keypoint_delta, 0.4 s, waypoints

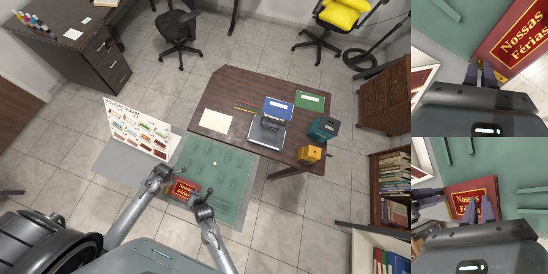R -70 925 24, -30 84 45, 82 47 -33, 13. L -193 928 106, 0 100 0, 9 0 -100, 15. Base. Camera 978, 0 93 36, 100 0 0

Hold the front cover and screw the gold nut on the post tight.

R501502499496498502504502499 L500500500482500520518500479 B500500500
